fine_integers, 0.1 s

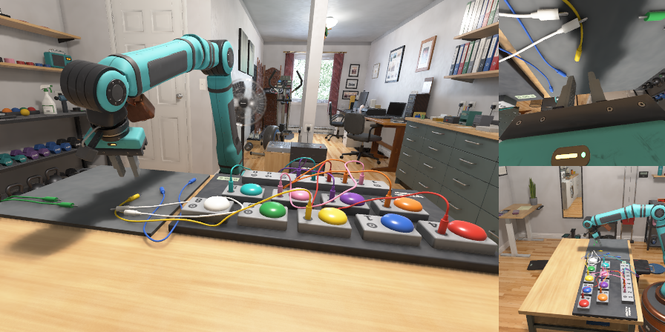R 698 22 93, -41 -23 -88, 46 -89 1, 25. Base. Camera 1115 511 289, -89 -35 -29, -38 92 3
69829,2211,9268,28491,6924,-7049,2465,0,0,0

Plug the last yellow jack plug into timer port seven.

69899,2057,8343,29447,4379,-7378,2464,-1,-15,-1
